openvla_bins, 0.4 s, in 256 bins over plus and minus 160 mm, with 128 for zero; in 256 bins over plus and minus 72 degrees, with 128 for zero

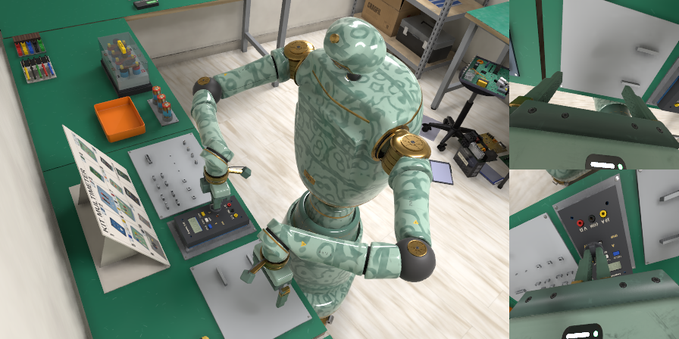R -117 102 1330, -8 67 74, 36 71 -61, 9. L 36 294 1132, -8 67 74, -48 -67 56, 110. Base. Camera 1953, 8 -67 -73

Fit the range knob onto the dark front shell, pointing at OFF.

132 138 127 129 122 121 0 128 128 127 128 128 128 255 128 128 128
